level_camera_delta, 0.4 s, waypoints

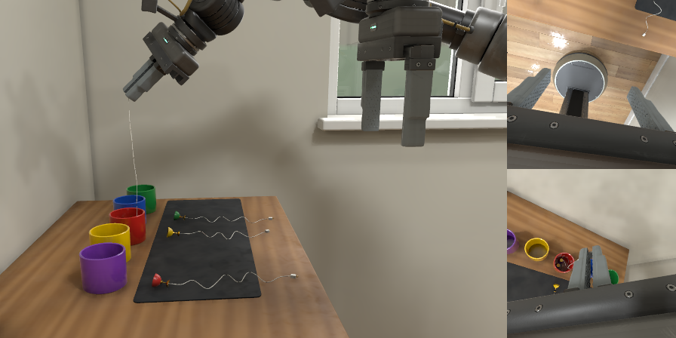R -214 34 795, -73 68 2, -47 -52 71, 6. L 152 61 492, 0 100 0, -9 0 100, 110. Camera 312, 0 22 98, 100 0 0

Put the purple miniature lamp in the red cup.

R498527495500500500501 L500500500
